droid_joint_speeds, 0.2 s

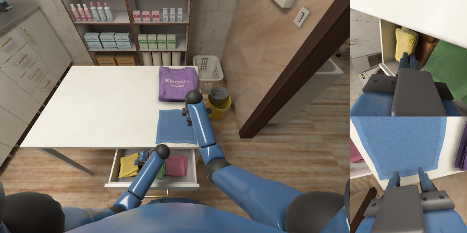R joints -16 23 89 -2 -104 -75, 576 -84 888, 14 0 -99, 99 0 14, 51. L joints -28 -4 89 -39 -105 24, 369 214 755, 0 68 -73, 0 -73 -68, 9. Torso joints 682. Base. Head 0 55. Camera 102 0 1598, 57 0 -82, 0 -100 0

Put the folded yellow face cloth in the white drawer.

[0.00, 0.00, 0.00, 0.00, 0.00, 0.00, 0.46, -0.05, 0.05, -0.15, 0.07, 0.07, 0.11, 0.94, 0.000, 0.000, 0.000, 0.00, 0.00, 0.00]
